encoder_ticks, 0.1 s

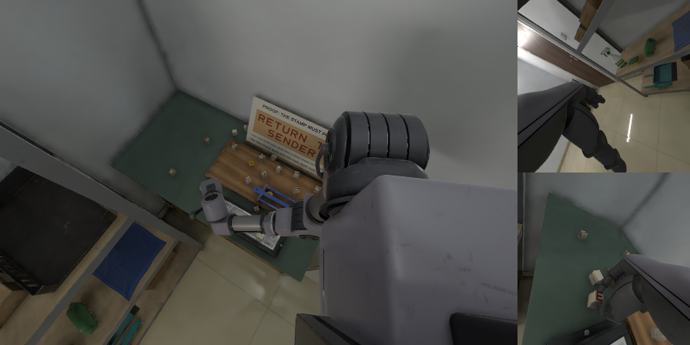R joints -3 -2 66 -48 -52 89, 403 -343 822, 3 -4 -100, 47 -88 5, 5, tips 14 32 124, 22 60 125, 5 44 71, -11 40 63, -27 38 56. L joints -34 5 123 146 57 -149, 276 281 932, -1 34 -94, -92 -37 -12, 96, tips 15 12 123, 26 -105 124, 5 -106 125, -16 -106 122, -40 -102 103. Torso joints 661. Base. Head -83 66. Camera 167 -59 1751, 5 -40 -91, -99 -12 0
2012,2027,2801,1503,1457,3059,5,14,32,124,22,60,125,5,44,71,-11,40,63,-27,38,56,1657,2099,3449,3708,2699,353,96,15,12,123,26,-105,124,5,-106,125,-16,-106,122,-40,-102,103,661,0,0,2048,1101,2798

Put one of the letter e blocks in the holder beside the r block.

1983,2020,2919,1542,1396,2979,0,16,45,120,21,49,121,5,44,69,-11,40,61,-27,38,54,1657,2099,3449,3708,2699,353,96,15,12,123,26,-105,124,5,-106,125,-16,-106,122,-40,-102,103,661,0,0,2048,1102,2798
